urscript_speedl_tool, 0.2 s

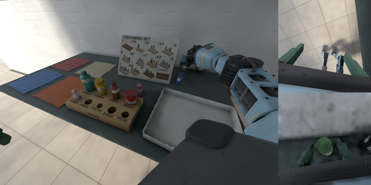R 396 350 766, 17 71 69, 97 -1 -23, 60. L -363 223 55, 0 100 0, 81 0 58, 110. Base. Head -35 41. Camera 403, 0 66 75, 100 0 0

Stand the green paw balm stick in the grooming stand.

speedl(in_tool([0.004, 0.004, -0.002, 0.00, 0.00, 0.00]), a=5) # right
rq_move(116) # right
speedl(in_tool([0.000, 0.000, 0.000, 0.00, 0.00, 0.00]), a=5) # left
rq_move(0) # left
set_base([0.000, 0.000, 0.00])
set_head([0.00, 0.00])
